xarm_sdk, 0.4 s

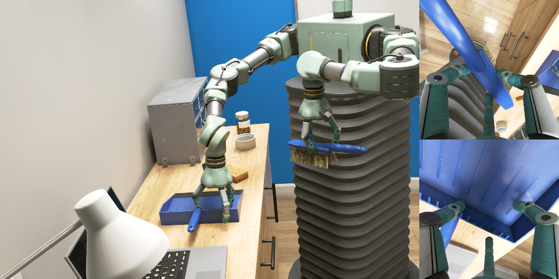R 622 -10 835, 11 1 -99, -70 71 -7, 96, tips 0 -56 146, 49 28 147, -48 28 146. L 338 143 996, 0 -1 -100, 100 7 0, 59, tips 0 25 148, 38 -21 146, -37 -22 147. Camera 1325 1053 1542, -52 -78 -35, -80 59 -13
right.set_servo_cartesian([621.9, -9.6, 834.8, -176.0, 4.8, -135.1])
right.set_gripper_position(574)
right.move_thumb(0.0, -56.2, 146.4)
right.move_index(48.6, 28.0, 146.7)
right.move_middle(-48.2, 28.0, 146.4)
left.set_servo_cartesian([337.9, 142.5, 995.7, 180.0, 0.3, 93.8])
left.set_gripper_position(350)
left.move_thumb(0.0, 25.4, 147.6)
left.move_index(38.3, -20.6, 146.1)
left.move_middle(-37.0, -21.7, 147.3)

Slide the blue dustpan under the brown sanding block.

right.set_servo_cartesian([597.9, -10.8, 880.4, -176.1, 4.8, -135.1])
right.set_gripper_position(575)
right.move_thumb(0.0, -56.3, 146.4)
right.move_index(48.8, 27.9, 146.8)
right.move_middle(-48.5, 28.3, 146.4)
left.set_servo_cartesian([337.7, 142.3, 996.6, 179.9, 0.3, 93.8])
left.set_gripper_position(262)
left.move_thumb(0.0, 8.5, 141.0)
left.move_index(36.4, -8.7, 144.4)
left.move_middle(-34.2, -8.7, 145.4)
